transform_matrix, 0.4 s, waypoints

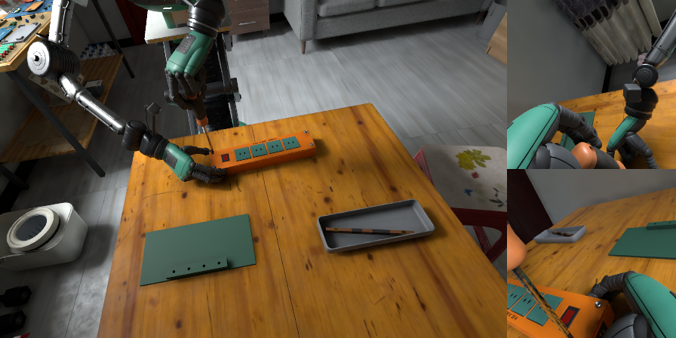R 475 31 705, -24 80 -55, 96 28 -1, 68, tips 15 7 124, 24 91 125, 6 90 125, -10 43 56, -22 42 51. L 448 25 900, 4 1 -100, -58 81 -2, 24, tips 15 -28 124, 23 -65 125, 6 -67 126, -10 -43 56, -21 -38 54. Base. Camera 969 127 1237, -64 1 -77, 13 99 -10
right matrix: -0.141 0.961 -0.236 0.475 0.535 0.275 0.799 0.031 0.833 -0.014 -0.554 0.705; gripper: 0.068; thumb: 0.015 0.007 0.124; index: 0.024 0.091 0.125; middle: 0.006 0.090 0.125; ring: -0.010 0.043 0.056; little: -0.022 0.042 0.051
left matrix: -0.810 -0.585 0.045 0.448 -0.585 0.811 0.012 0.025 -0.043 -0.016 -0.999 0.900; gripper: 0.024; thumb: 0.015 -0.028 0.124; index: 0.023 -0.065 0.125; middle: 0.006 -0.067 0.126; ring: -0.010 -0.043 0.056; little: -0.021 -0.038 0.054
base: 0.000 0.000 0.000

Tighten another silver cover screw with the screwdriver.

right matrix: -0.142 0.960 -0.240 0.475 0.535 0.278 0.797 0.031 0.833 -0.015 -0.554 0.705; gripper: 0.054; thumb: 0.017 0.036 0.121; index: 0.023 0.076 0.125; middle: 0.006 0.075 0.123; little: -0.021 0.042 0.051
left matrix: -0.141 -0.990 0.021 0.452 -0.988 0.142 0.053 0.023 -0.056 -0.013 -0.998 0.901; gripper: 0.009; thumb: 0.017 -0.054 0.115; index: 0.022 -0.054 0.121; middle: 0.006 -0.052 0.120; ring: -0.011 -0.043 0.055; little: -0.020 -0.038 0.054
